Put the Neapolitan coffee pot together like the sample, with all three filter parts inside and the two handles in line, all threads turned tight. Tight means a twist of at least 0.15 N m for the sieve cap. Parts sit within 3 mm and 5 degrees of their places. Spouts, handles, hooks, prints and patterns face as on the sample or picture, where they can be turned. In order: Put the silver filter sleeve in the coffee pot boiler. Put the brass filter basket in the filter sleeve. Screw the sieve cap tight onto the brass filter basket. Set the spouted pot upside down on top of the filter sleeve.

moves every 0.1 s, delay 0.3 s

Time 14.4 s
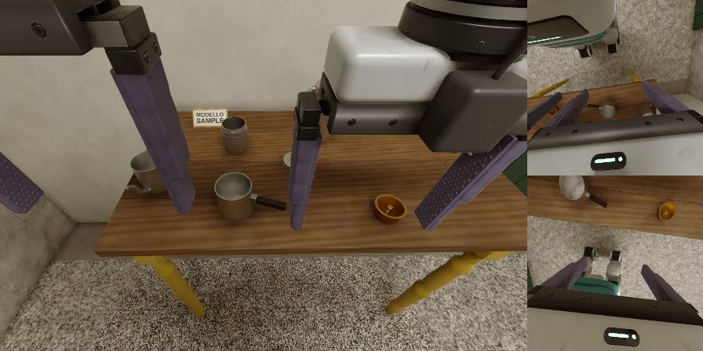C547 R529554284500600500600500501128e603499282 L468541280500600500400500498128e397487262

hold
B505500500
B517500499
B533500497
B546500496
B552500495
B551500496
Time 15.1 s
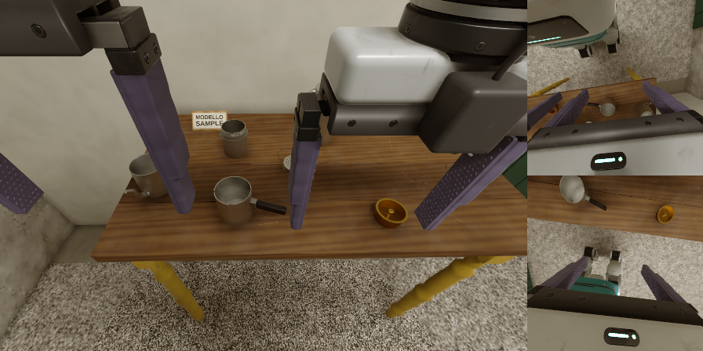C546 R529554284500600500600500501128e603499282 L468541280500600501400500498128e397487263

B543500497
B529500498
B512500498
hold
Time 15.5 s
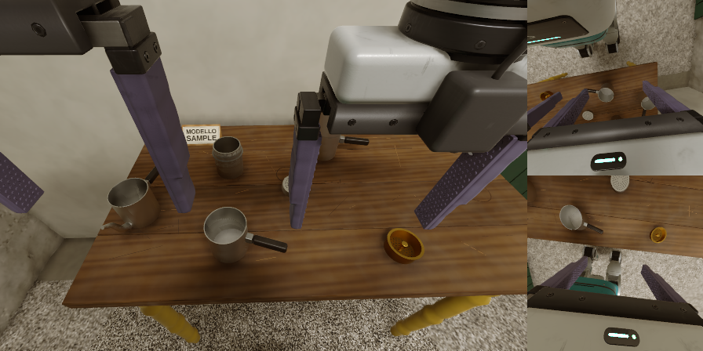C547 R529554284500600499600500501128e603499281 L468541280500600500400500498128e397487261

hold
hold
hold
hold
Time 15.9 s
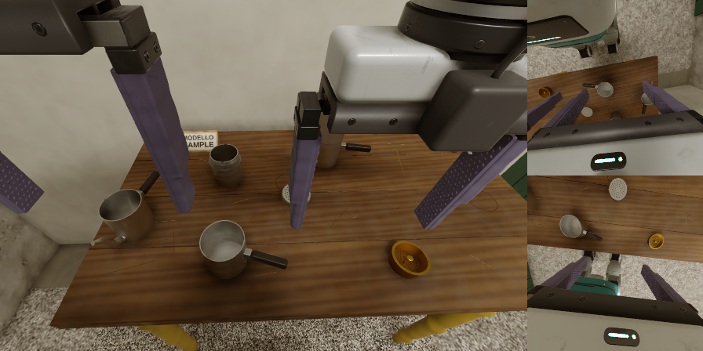C546 R529554284500600500600500501128e603499282 L468541280500600500400500498128e397487262

hold
R504504501500500500460 L501503505500500500474
R510510503500500500460 L502507513
R520520507500500500460 L503514523500499500500
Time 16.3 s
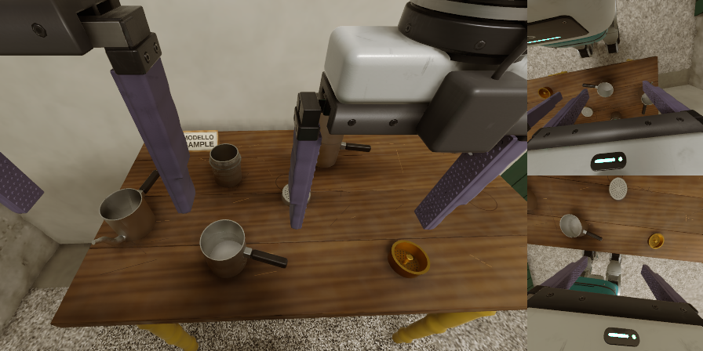C547 R529554284500600500600500501128e603499282 L468541280500600500400500498128e397487262

R529528509 L504519533
R536535511500500500460 L506524543500498500500e510509519
R540539513500500500460 L507528549501497500500e513509521
R542541513500500500460 L506530551501497500500e515512523
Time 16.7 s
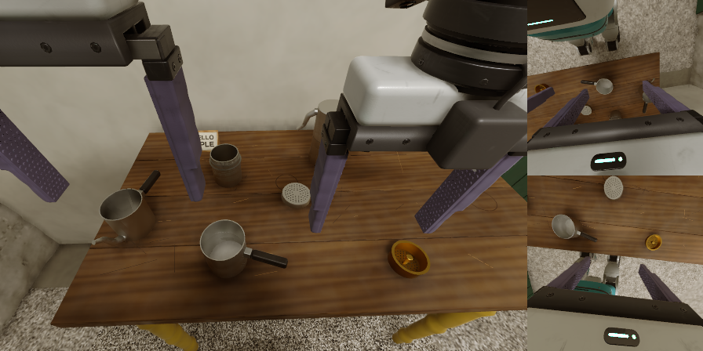C547 R537562287500600500600500501094e611506280 L469547289500600500400500498111e398490267

R542541512501500499472 L506530551501498500500e516514524
R542541512501500499500 L506529551501498500500e518515523
R541540513 L507529551501497500500e520516523
R537537512 L507530552501497500500e522517522
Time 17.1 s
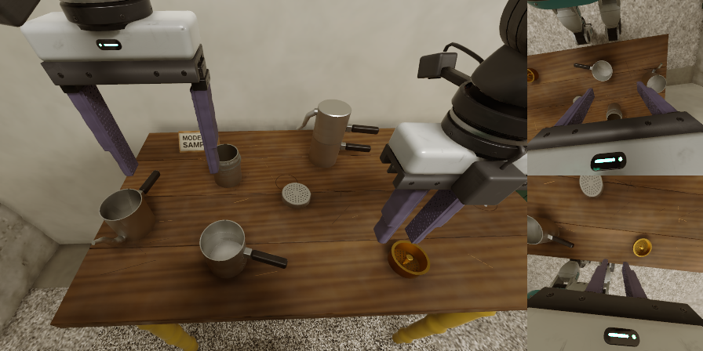C547 R552577292499600499600501501026e623517273 L471558308500600499400500494102e403494275

R532531510 L507529552502497500500e524518522
R522521507 L506529552502497500500e527520521
R512511504 L506529551e529521520
R506505502 L506526546501498500500
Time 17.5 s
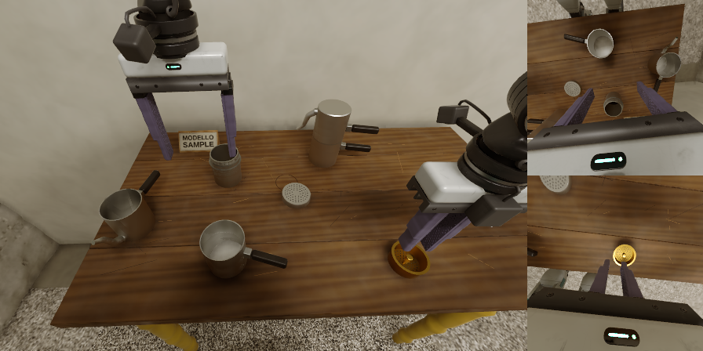C547 R569594297499600500600501501026e633528260 L474571331500600499400500490102e412501286

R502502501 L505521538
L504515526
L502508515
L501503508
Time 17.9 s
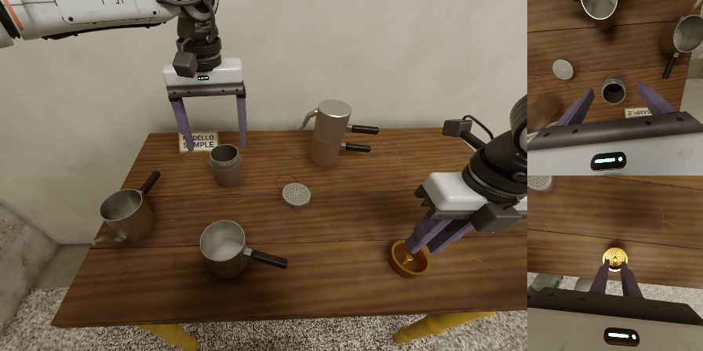C547 R575600299500600500600500501026e636532255 L476584353499600499401499487102e428513296

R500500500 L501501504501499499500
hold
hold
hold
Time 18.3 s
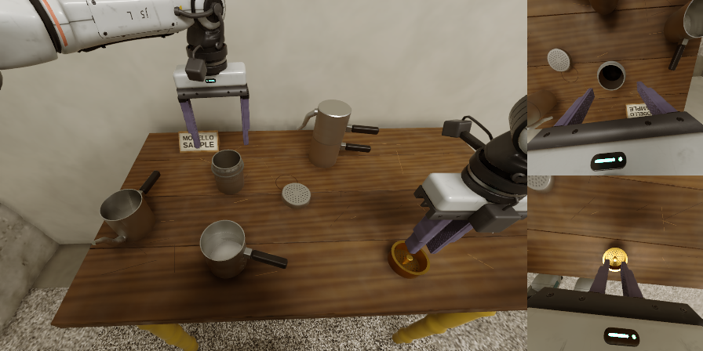C547 R574600299500600500600500501026e636531255 L477586357500600500401500486102e431516298

L501502497
L503507493
L505513490
L505517488
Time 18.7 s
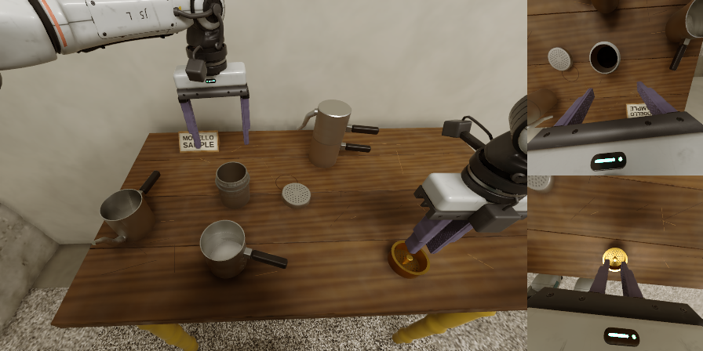C547 R575600299500600500600500501026e636531255 L477587357500600500401500486102e431516298

L504519492
L502519496
L501516499
L500511500
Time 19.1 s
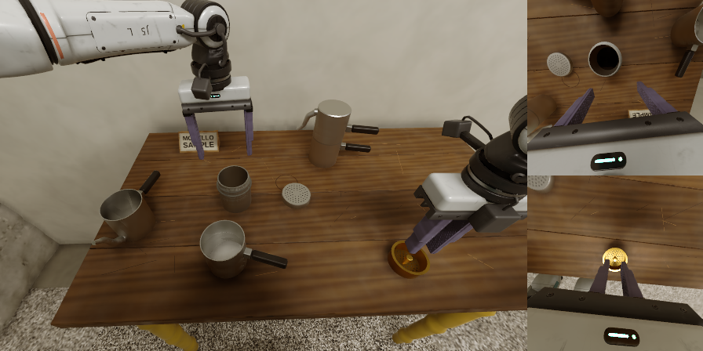C547 R575600299500600500600500501026e636532255 L479594353500600500401500486102e429517298

L500506500
hold
hold
hold
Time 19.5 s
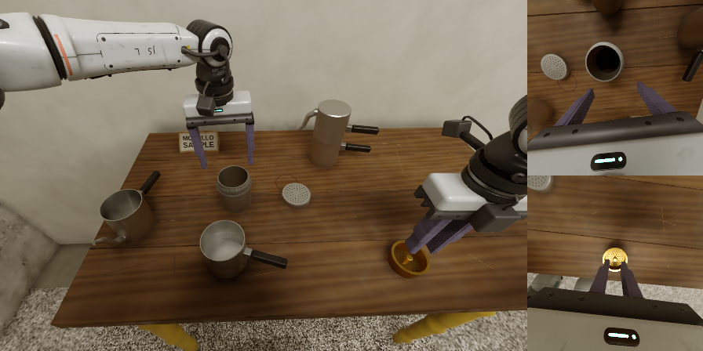C547 R575600299500600500600500501026e636531255 L479599353500600500401500486102e428520298

L500493500
L501486499
L503480493
L505478484
L508480474e492480492
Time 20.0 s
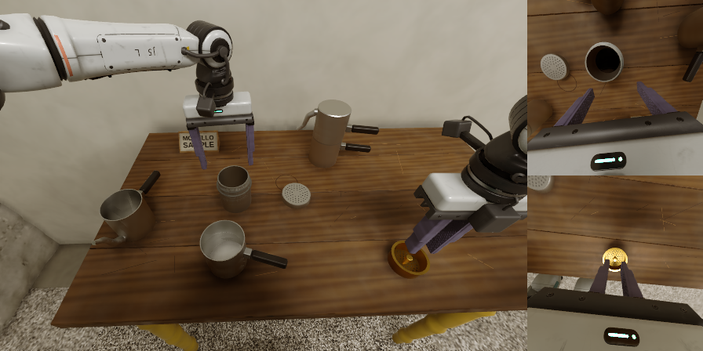C547 R575600299500600500600500501026e636531255 L479597352500600500401500486102e428519298

L511484468
L509490473
L505495483
L502498492
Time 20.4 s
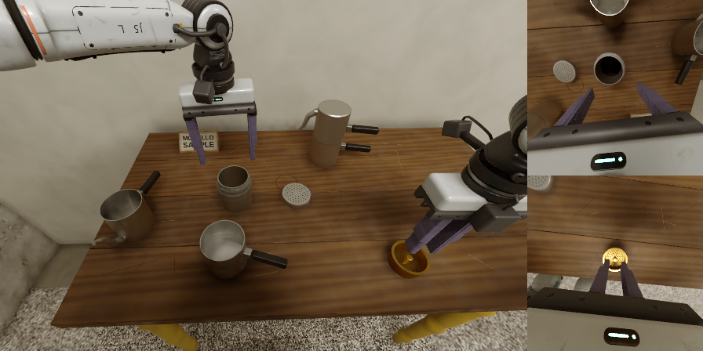C547 R575599299500600500600500501026e636531255 L482588344500600501401500486102e425511295

L501499497
hold
hold
hold
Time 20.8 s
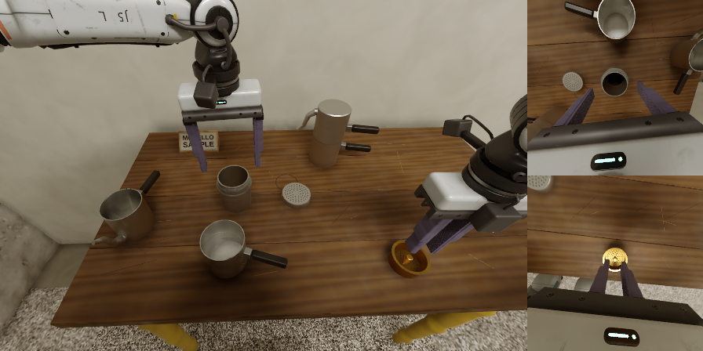C547 R575599299500600500600500501026e636531255 L485586338500600500401500486102e424509294

L500504499
L500509499
L500515500
L501520500
L501520500
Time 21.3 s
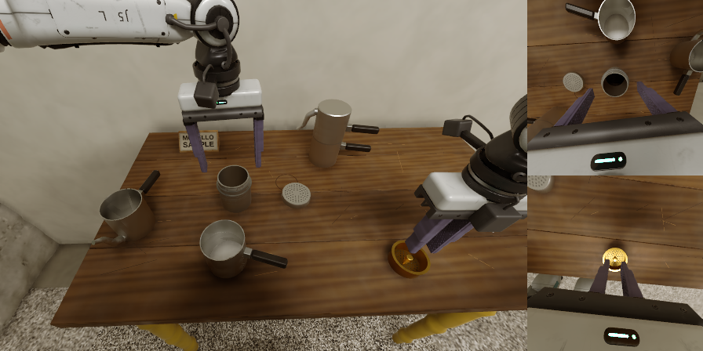C547 R575599299500600500600500501026e636531255 L485587337500600500401500486102e424510294

L500517500
L500514500
L500510500
L500506500
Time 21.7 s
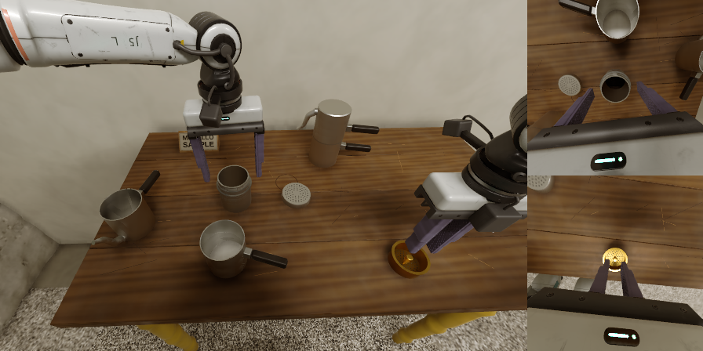C547 R575599299500600500600500501026e636531255 L485595337500600500401500486102e424514296

hold
hold
L500499500
hold
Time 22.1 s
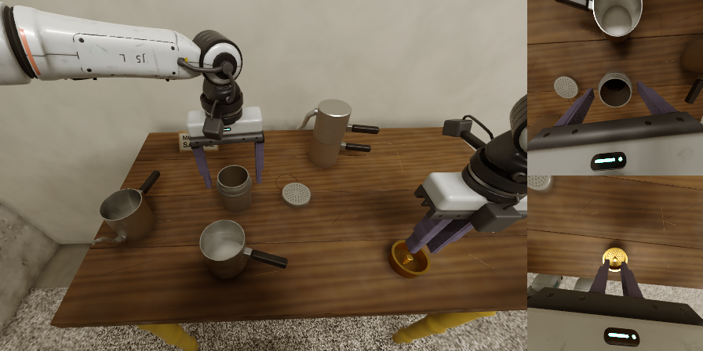C547 R575599299500600500600500501026e636531255 L485599337500600500401500486102e424515296

hold
L500500500500500500460
L500500500500500500460
L500500500500500500460
L500500500500500500460
L500500500500500500490
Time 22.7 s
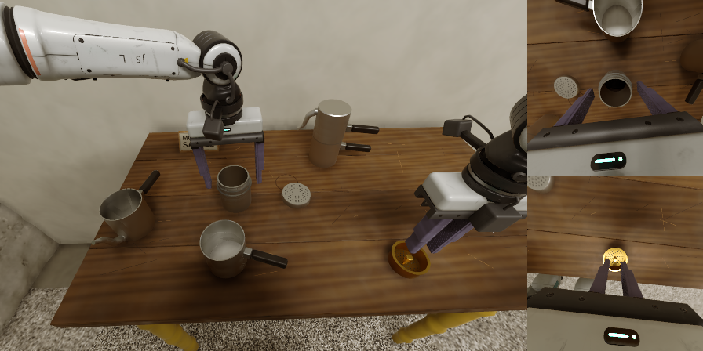C547 R575599299500600500600500501026e636531255 L485599337500600500401500486089e424515296

L500500500500500500490
L500496500500500500490
L500490499
L500479494500496500500
L499467485500490500500e495477491
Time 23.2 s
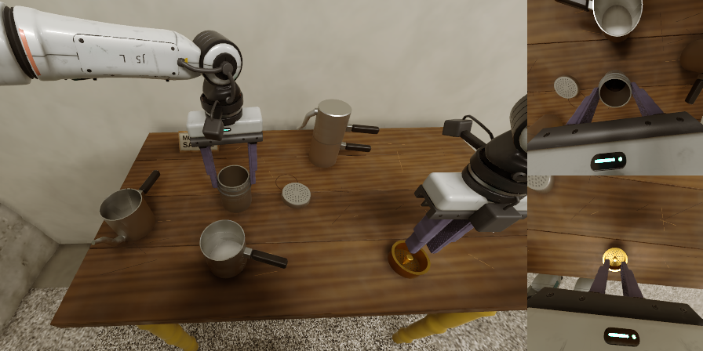C547 R575599299500600500600500501026e636531255 L485598337500600500401500486074e424515296

L499457476500481500500
L499453466500472500500
L498459459499467500500
L498469454499467500500e489471478
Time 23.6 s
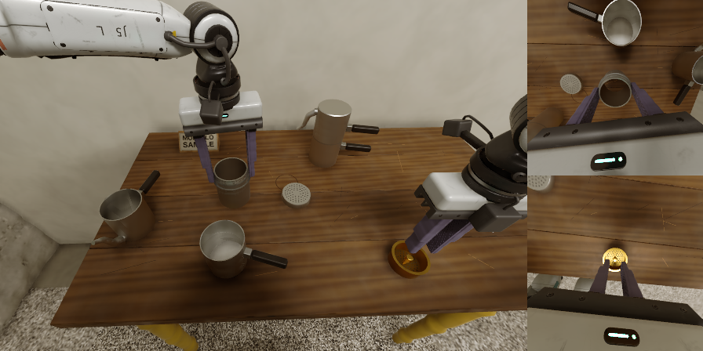C547 R575599299500600500600500501026e636531255 L485585331500600501405501470074e421506292

L498482453499471500500e490475479
L498496455499476500500e491482483
L498505463499482500500e493489489
L499507475499489500500e496495494
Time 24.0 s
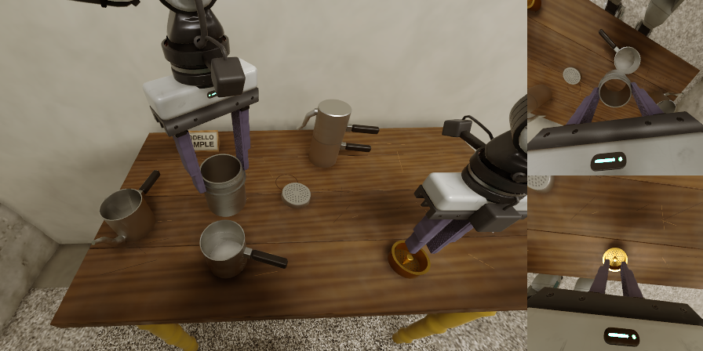C547 R574599299500600500600500501026e636531255 L484571312500600501429501430074e416493282

L500505487499495500500e499498497
L500502495499498500500
hold
hold
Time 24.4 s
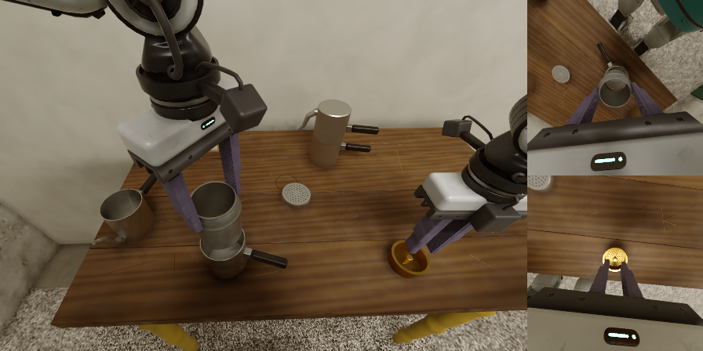C547 R575599299500600500600500501026e636531255 L484573300500600501443501418074e414490279

hold
hold
R500504500 L501504499
R500509500 L501509499
R500516499 L500512499
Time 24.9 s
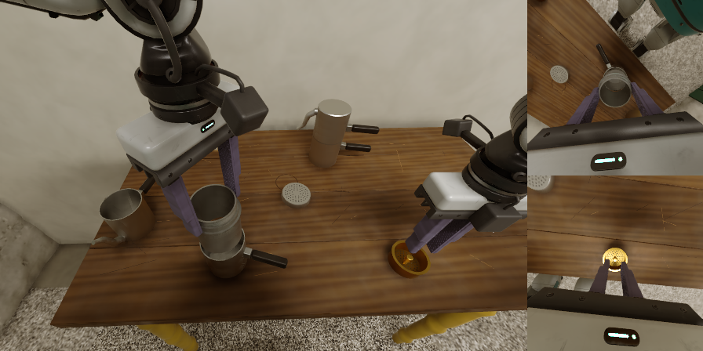C547 R575599299500600500600500501026e636531255 L484573300500600500444500417074e414490279

R500520499 L500513500
R500521499 L500514500
R500519500 L500516500
R500515501 L500521499
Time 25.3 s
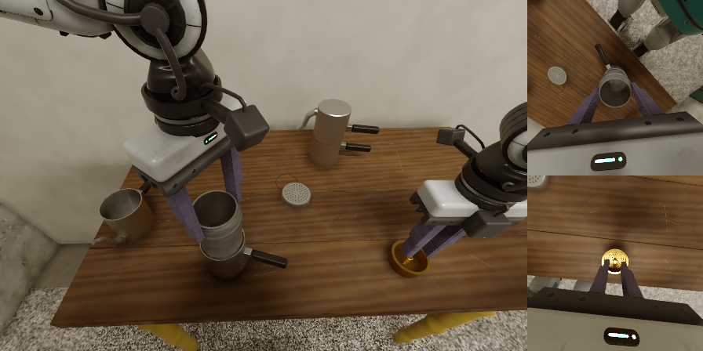C547 R575606299500600500600500501026e636533255 L484578300500600500444500417074e414491280

R500510500 L500526499
R500505500 L500527499e505507507
L500525499
L500521499
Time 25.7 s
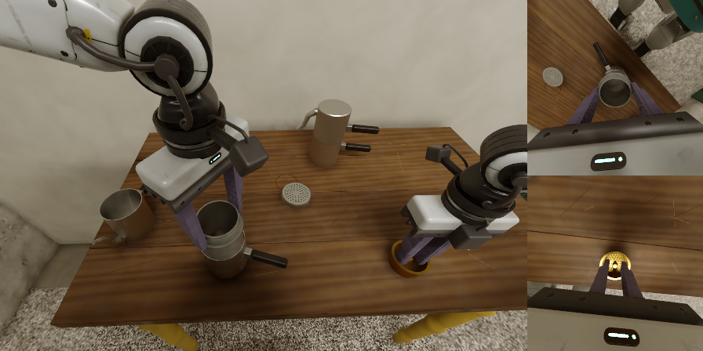C547 R575612299500600500600500501026e636535256 L484586300500600500444500417074e415494283

L500518499
L500515499
L500513499
hold
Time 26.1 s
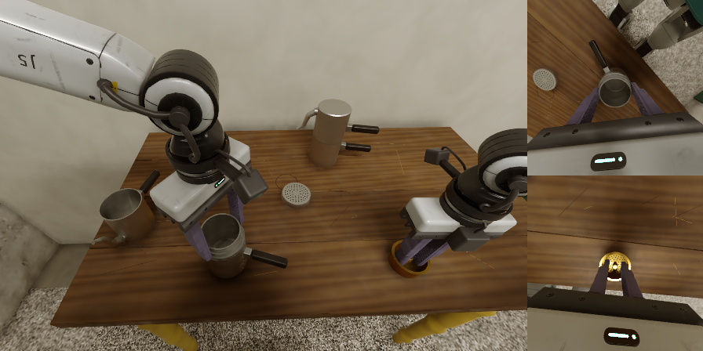C547 R575613299500600500600500501026e636535256 L484594300500600500444500417074e417497285

hold
L500507499
L500502499
L500501499
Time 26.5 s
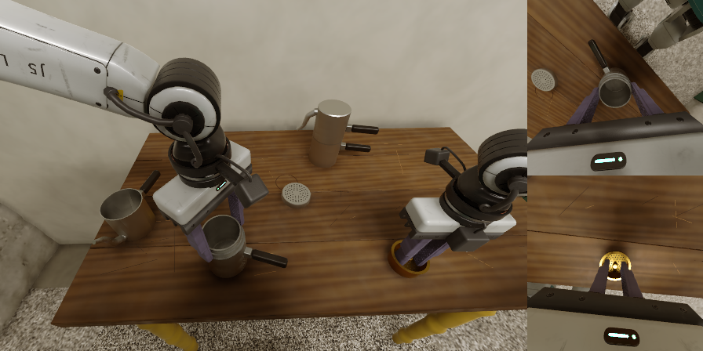C547 R575613299500600500600500501026e636535256 L484595300499600501444500417074e417497286

hold
hold
hold
R500500500500500500474 L500501500499500500536
hold
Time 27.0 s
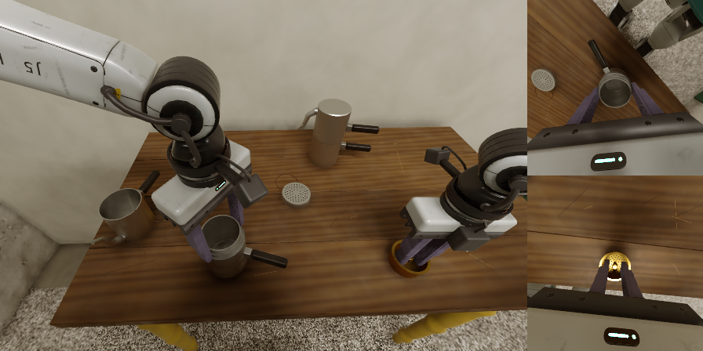C547 R575612299500600500600500501026e636535256 L484594300500600501444500417074e417497285

hold
hold
L500500500
hold
L500499500
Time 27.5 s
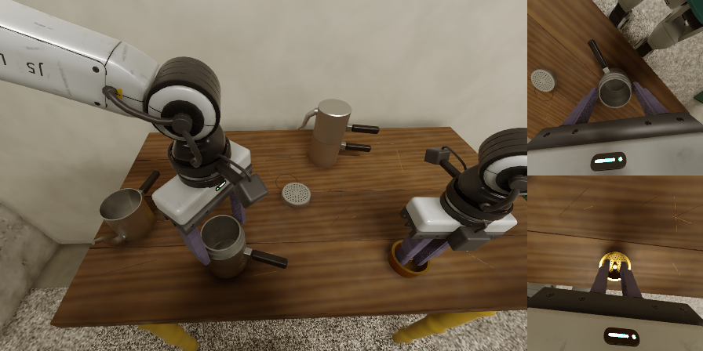C547 R575612299500600500600500501012e636535256 L484595300499600500444500417106e417497286

R499495500 L500494500
R497488500e499493502 L499488501
R488479501e495489510 L494484501
R476474501500499500500 L489485500500499499500
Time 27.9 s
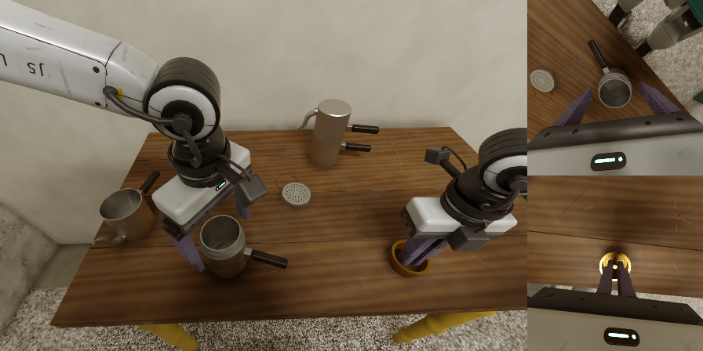C547 R574612299500600500600500501011e636535256 L484594299500600500444500417110e417497285

R463473501500497500500 L488491500500497494500
R452475501500496500500 L490497501500494487500
R446479501499496500500 L492502500498491481500e451520479
R444482502499496500500 L495503500496488477500e447528474
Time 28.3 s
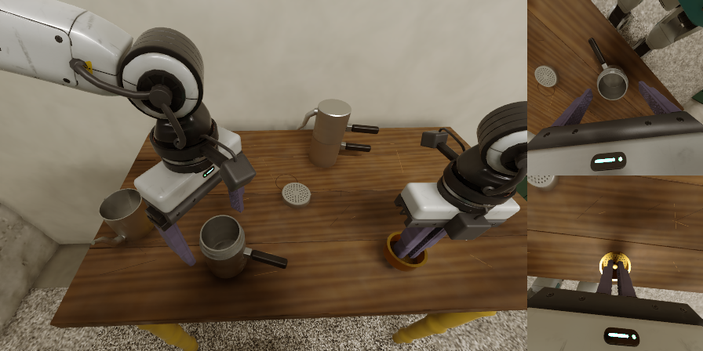C547 R567603299500600501600500502011e633532260 L481588300502600500445501417110e413496283

R444484502500495501500 L497502500495487475500e448536470
R444484502501495501500 L497502500494488474500
R444484501500495501500e453484531 L497501500493489474500
R444484501500495501500 L497500500492489475500
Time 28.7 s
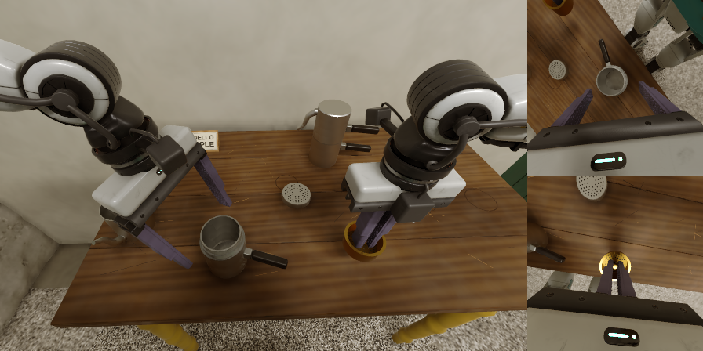C547 R541593299501600500600499510011e614524284 L478589300536593499463514408110e387508270

R445484502500495501500 L497500500491489475500
R445484502500495501500 L497500500490491474500
R444484502500495501500 L495500501489492474500
R445484502501496501500 L492502502489493476500
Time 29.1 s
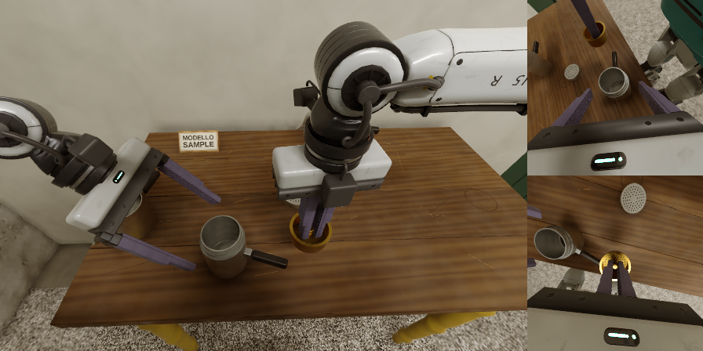C547 R516586300501600500598499517011e591517296 L477589300569572499485513402110e373526254

R451486501501497501500e453489503 L487511501492495484500
R459488501500497501500 L484519501496498492500
R472492501 L488519501499499496500
R484495500 L494515500500500499500
